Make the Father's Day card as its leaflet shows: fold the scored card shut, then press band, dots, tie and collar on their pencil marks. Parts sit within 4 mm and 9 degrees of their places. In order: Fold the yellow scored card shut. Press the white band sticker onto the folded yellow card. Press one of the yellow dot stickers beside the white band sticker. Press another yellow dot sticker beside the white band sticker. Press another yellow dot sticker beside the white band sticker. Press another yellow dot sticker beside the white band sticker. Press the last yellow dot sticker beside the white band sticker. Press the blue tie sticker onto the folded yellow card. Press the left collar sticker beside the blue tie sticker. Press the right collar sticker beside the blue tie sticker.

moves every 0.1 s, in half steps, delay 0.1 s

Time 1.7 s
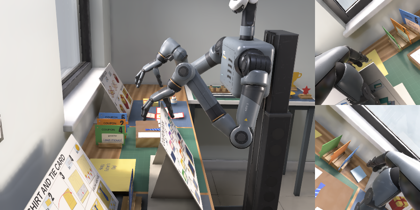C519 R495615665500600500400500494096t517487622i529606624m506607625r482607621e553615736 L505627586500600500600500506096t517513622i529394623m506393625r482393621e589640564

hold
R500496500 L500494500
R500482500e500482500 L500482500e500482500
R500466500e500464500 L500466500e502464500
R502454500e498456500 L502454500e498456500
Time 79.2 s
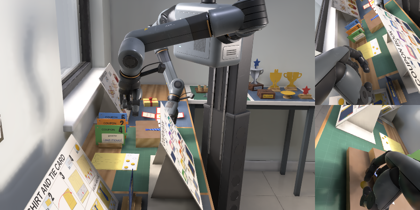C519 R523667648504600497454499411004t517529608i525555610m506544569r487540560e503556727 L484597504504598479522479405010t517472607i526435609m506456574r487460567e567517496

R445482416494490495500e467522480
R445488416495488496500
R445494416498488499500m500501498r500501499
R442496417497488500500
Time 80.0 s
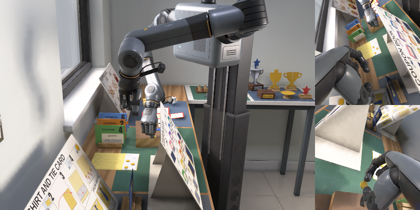C519 R498665612507600494467497406004t517529608i525555609m506545565r487542558e485568713 L484597504504598479522479405010t517472607i526435609m506456574r487460567e567517496

R439522427503516505500
R439528427505524507500
R440534428508530506500e496556428
R448536435510530506500e497550426
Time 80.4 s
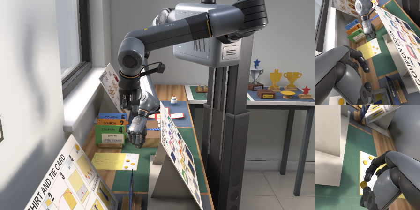C519 R485671595503600496454498411004t517529608i525555609m506545565r487542558e480579700 L484597504504598479522479405010t517472607i526435609m506456574r487460567e567517496

R468522460506518505500
R489506488
hold
hold
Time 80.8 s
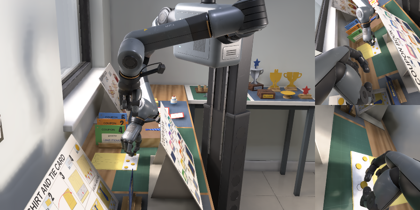C519 R479675588500600500445500417004t517529608i525555609m506545565r487542558e480586689 L484597504504598480522479405010t517472607i526435609m506456574r487460567e567517496

hold
hold
R498516499
R497530500
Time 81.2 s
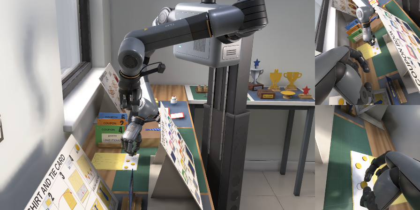C519 R479675588500600500445500417004t517529608i525555609m506545565r487542558e480586689 L484597504504598479522479405010t517472607i526435609m506456574r487460567e567517496

R499528502
R500520500i500496498
R500510500t500500499i500499499
R500508500t500499500i500501500
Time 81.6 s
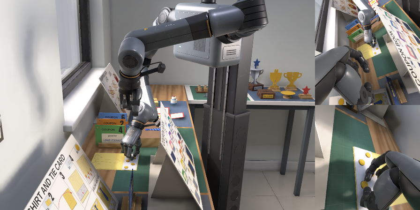C519 R478680588500600500445500417004t517529608i525555609m506545565r487542558e482588688 L484597505504598479522479405010t517472607i526435609m506456574r487460567e567517496

Ri500501500
R500504500t500498501i500502501
R499502502t500497501i500504501
R499500502t501493502i501509501m500500502r500500501
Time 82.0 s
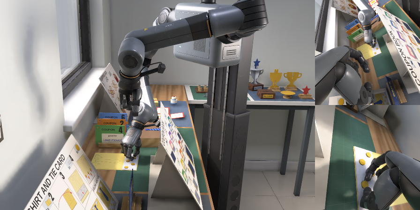C519 R478680588500600500445500417005t517528607i525556609m506545565r487542558e482588688 L484597504504598479522479405010t517472607i526435609m506456574r487460567e567517496

R500494500t500493501i501512500m500499505r500499505
R502490504503502500500t501495500i501511500m500499507
R508490518507502495500t500499499i500504500m500499507r500499505
R515494529511500493500t500503499i500499500m500500505r500499504
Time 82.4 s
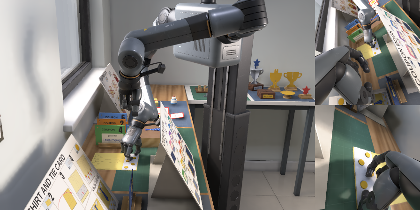C519 R479679589501600501444502417017t517522608i526568609m506544570r487541563e482588688 L484597504504598479522479405010t517472607i526435609m506456574r487460567e567517496

R512504520508500494500t500505499i500497500m500500503
R505510507t500505500r500500502
R503508500m500500501
Rr500500501
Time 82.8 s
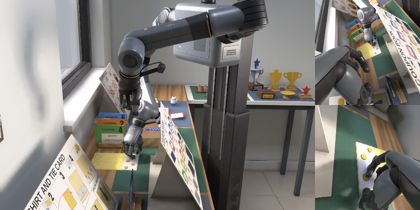C519 R481679592504600506444507417011t517527607i526565608m506544574r487540566e481586690 L484597504504598479522479405010t517472607i526435609m506456574r487460567e567517496

R502504501i500500501
hold
R502500501
R502484501i500501502e487490502
R505466507500498500500
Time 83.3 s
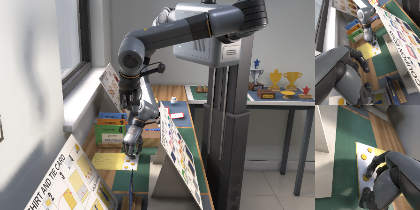C519 R481679592504600505444507417010t517528608i526565608m506544575r487540567e481586690 L484597504504598479522479405010t517472607i526435609m506456574r487460567e567517496

R528454529497490500500i500500501
R553454558494484500500i500500499
R567462573494490500500e523460572
R571468577496500502500i500500499e535466567
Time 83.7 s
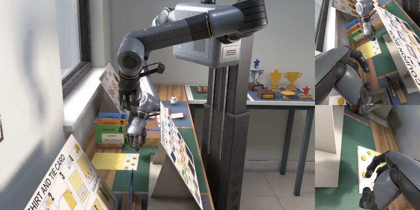C519 R486670599504600504449505414010t517528608i526565610m506544575r487540567e480580698 L484597504504598480522479405010t517472607i526435609m506456574r487460567e567517496

R573476578497510503500e547472562
R573484578499516504500e554476557
R570490581500520506500e558476552
R566494586500524506500e558474547
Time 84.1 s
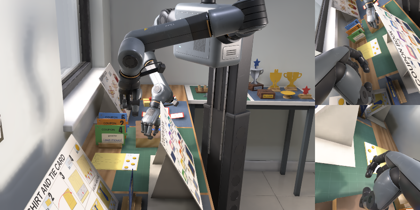C519 R502665616502600501444502417010t517528608i526565609m506544575r487540567e490573712 L484597504504598479522479405010t517472607i526435609m506456574r487460567e567517496

R560500590499526504500e550470540
R557506593499524504500e543470536
R553510595499522504500e535470530
R547512596499522502500e529470525
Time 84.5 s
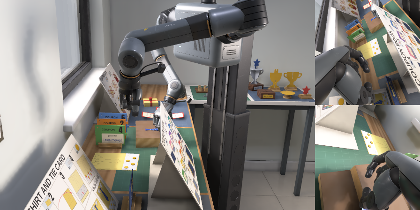C519 R515664635498600500430499429010t517528608i526565609m506544575r487540567e500567721 L484597504504598479522479405010t517472607i526435609m506456574r487460567e567517496

R542516599500522500500e522470521
R537518598500520500500
R533520600500518497500
R530522591501516496500
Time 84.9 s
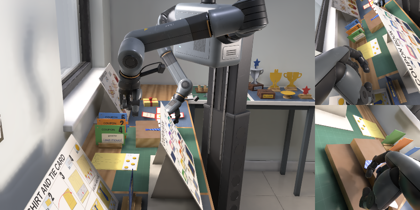C519 R524667657497600499419497441010t517528608i526565609m506544575r487540567e506560726 L484597504504598479522479405010t517472607i526435609m506456574r487460567e567517496

R517514557503510497500
R507504519
hold
hold
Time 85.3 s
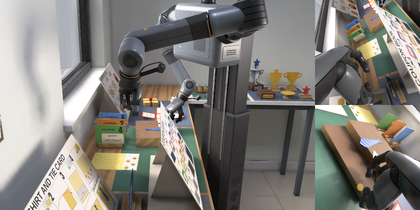C519 R529670670500600500415500448010t517528608i526565609m506544575r487540567e507558728 L484597504504598479522479405010t517472607i526435609m506456574r487460567e567517496

R498500499
hold
R500508500
R502520501498502499500
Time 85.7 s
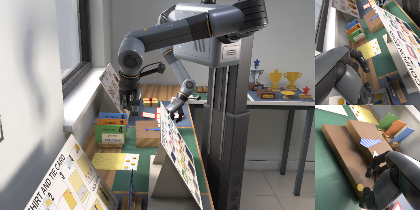C519 R529670669500600500415500448010t517528608i526565609m506544575r487540567e507558728 L484597504504598479522479405010t517472607i526435609m506456574r487460567e567517496

R502526501
R501524498
R498518499
R500508500
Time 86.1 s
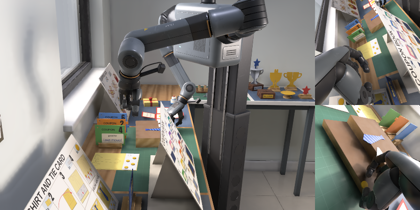C519 R529675669500600500414500448010t517528608i526565609m506544575r487540567e509561726 L484597504504598479522479405010t517472607i526435609m506456574r487460567e567517496

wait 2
R502502501t500505500i500496501
R502498501
Rt500499500
Rt500498500i499495500
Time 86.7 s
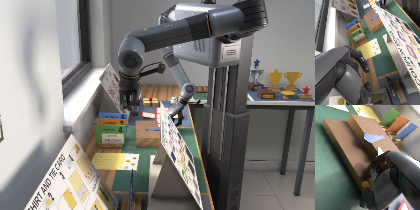C519 R529675669500600499414500448007t517529608i525563609m506544575r487540567e509561726 L484597504504598479522479405010t517472607i526435609m506456574r487460567e567517496

Ri500495500
hold
Ri499495500
Ri499495500
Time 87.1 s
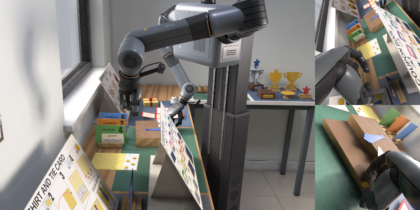C519 R529675669500600500414500448006t517528608i525557609m506544575r487540567e509561726 L484597504504598479522479405010t517472607i526435609m506456574r487460567e567517496

Ri499495500
R500498500t500501500i500499500
R500496500t501504498i500498498m500500499r500500499
R500490500t501505498i500497498m500500497r500500497
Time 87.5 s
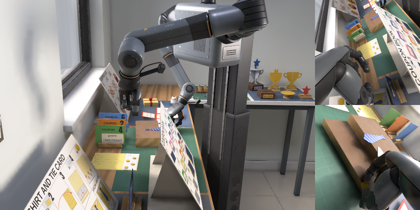C519 R529675669500600500414500448005t517527608i525554610m506544575r487540567e509561726 L484597504504598479522479405010t517472607i526435609m506456574r487460567e567517496

R500482500i500497497
R501480493t500504498i499494497m500500497r500500497
R502482454497500500500m500500497r500500497
R502484412493498499500m500500497r500500497e506530487
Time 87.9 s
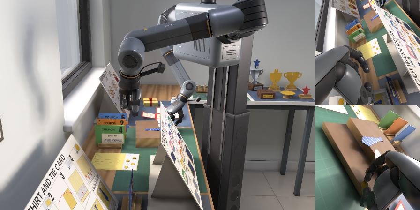C519 R529672669500600500414500448004t517529608i525555609m506544572r487540564e508559727 L484597504504598479522479405010t517472607i526435609m506456574r487460567e567517496

R493486394493496499500
R480486394494494500500m500500497r500500497
R465486396497490503500
R454486403499488504500
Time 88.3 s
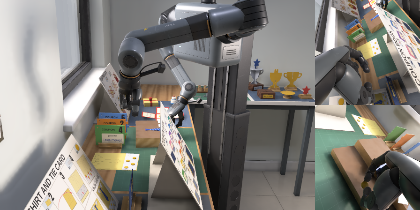C519 R526668645500600495416498445004t516529608i525555610m506544568r487540560e510568723 L484597504504598479522479405010t517472607i526435609m506456574r487460567e567516496

R442486411500484503500t502504498m500501498r500501499e474532475
R432486416502480504500e461528472
R424486422502480504500e455522472
R420488424502480501500e449516470
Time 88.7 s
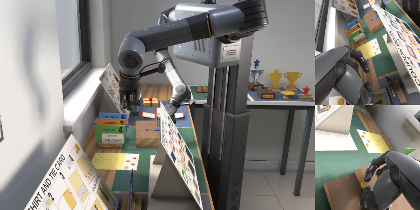C519 R515666627498600496423496436004t517529608i525555610m506545566r487541558e505574718 L484597504504598479522479405010t517472607i526435609m506456574r487460567e567517496

R418490427500478500500e444512468
R415490430500480500500e441508465
R414494432500482497500e437506460
R414498432500486494500e440506456
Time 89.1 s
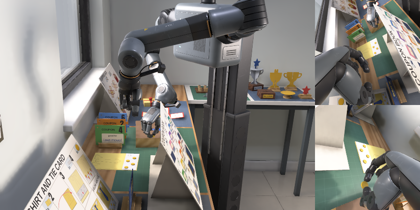C519 R496663611498600497434496425004t517529608i525555610m506545565r487541558e493577711 L484597504504598479522479405010t517472607i526435609m506456574r487460567e567517496

R414504432500496494500e448512450
R420512437498508493500e462518446
R440522456500522494500
R464528477501532498500
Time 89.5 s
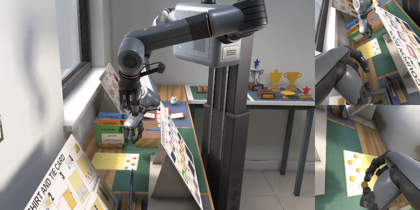C519 R478665596503600497437499422004t517529608i525555610m506545565r487541558e481580699 L484597504504598479522479405010t517472607i526435609m506456574r487460567e567517496

R483530496502538501500
R495530509503538503500
R503530515505536504500
R503526515506534505500
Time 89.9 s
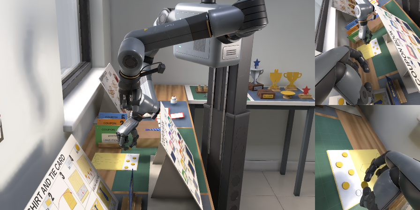C519 R473671594503600498419501441004t517529608i525555610m506545565r487541558e487588694 L484597504504598479522479405010t517472607i526435609m506456574r487460567e567517496

R502516510505522504500
R502506504
hold
hold
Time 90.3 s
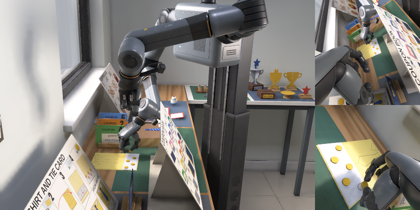C519 R473675596501600500410501456004t517529608i525555610m506545565r487541558e493592692 L484597504504598479522479405010t517472607i526435609m506456574r487460567e567517496

R497514500
R496528502e498504490
R497526500e498504490
R499520502t501503499i500496498r500501500e501504493
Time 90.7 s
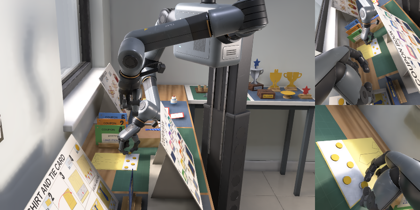C519 R473678596500600500410500456004t517529608i525555610m506545565r487541558e492592691 L484597504504598479522479405010t517472607i526435609m506456574r487460567e567517496

R500512500t500501499i500499499e501504496
R502510501500502500500t500499500i500501500r500499500e501504496
R502508501i500502500r500499500
R500506500t500497501i500502501
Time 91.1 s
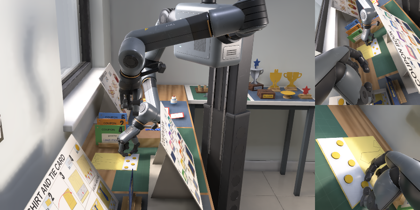C519 R472680596500600500410500456005t517529608i525556609m506545565r487542558e492593690 L484597505504598479522479405010t517472607i526435609m506456574r487460567e567517496

R500504500t500496501i500503501 L500500497
R502502501t501493501i501509501m500500501r500500501 L500500500
R502496501t501493501i501512501m500499505r500499504
R503490503501500498500i501512500m500500506r500499506
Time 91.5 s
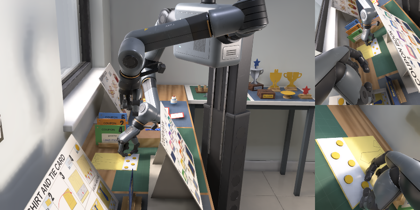C519 R472680596500600500410500456009t517526608i525558609m506545566r487541558e492593690 L484597504504598479522479405010t517472607i526435609m506456574r487460567e567517496

R514490512504500493500t500499500i500505500m500500506r500499506
R527496521505500488500t500502500i500499500m500500505r500500504
R521504515505500491500t500504499
R506510505t500505500i500497500r500501501
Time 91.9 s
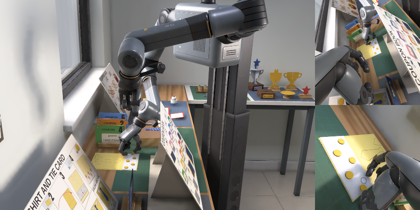C519 R476679598505600502410506456017t518522608i526568609m506544573r487540565e493592692 L484597504504598479522479405010t517472607i526435609m506456574r487460567e567517496

hold
Rt500503500r500500501
R500502500
hold
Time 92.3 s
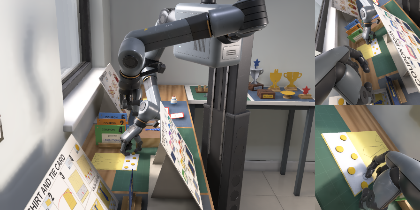C519 R476680599507600503410507456011t518527608i526565609m506544574r487540566e493592692 L484597504504598479522479405010t517472607i526435609m506456574r487460567e567517496

hold
Ri500501500
R500500500
R498496499
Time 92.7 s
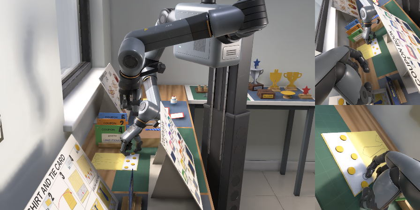C519 R476680599507600503410507456010t518528608i526565609m506544574r487540567e493592692 L484597504504598479522479405010t517472607i526435609m506456574r487460567e567517496

R494494495
R488494490
R486498488
R485500487
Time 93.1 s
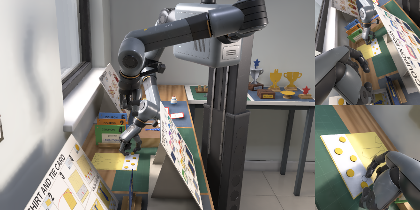C519 R475679598507600503410507456010t518528608i526565609m506544574r487540567e492592691 L484597504504598479522479405010t517472607i526435609m506456574r487460567e567517496

R488500490
R494498495
hold
hold
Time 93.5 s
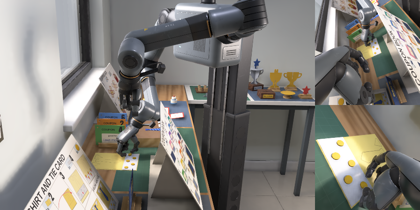C519 R473679596507600503410508456010t518528608i526565609m506544574r487540567e491593689 L484597504504598479522479405010t517472607i526435609m506456574r487460567e567517496

R500500500
R500500500496498505500
R498502499493494515500
R498502499489494522500e508500506
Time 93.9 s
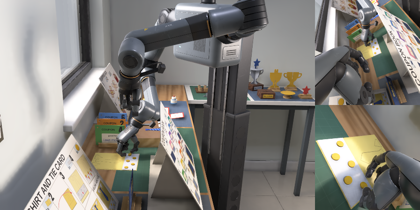C519 R473679596505600502411506456010t518528608i526565609m506544574r487540567e492593690 L484597504504598479522479405010t517472607i526435609m506456574r487460567e567517496

R501502498488492524500
R502502501489494519500t500505500i500495500
R504502501494496510500
R504502501
